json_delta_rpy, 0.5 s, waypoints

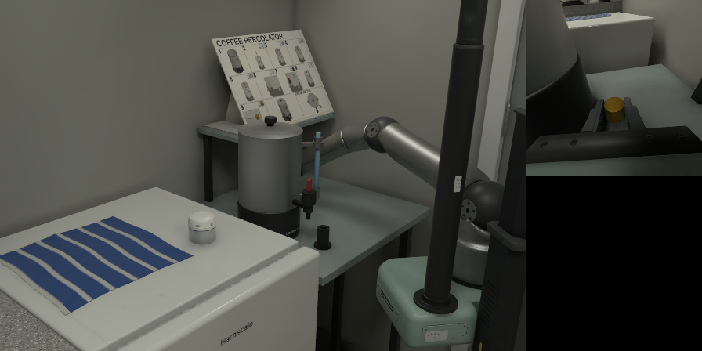R 536 476 23, -53 77 -35, 83 56 0, 31. Base. Camera -1017 660 686, 93 -14 -34, -15 -99 1

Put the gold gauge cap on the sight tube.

{"arm": {"position": {"x": 14.4, "y": -21.3, "z": 16.8}, "grip": 0.00}}
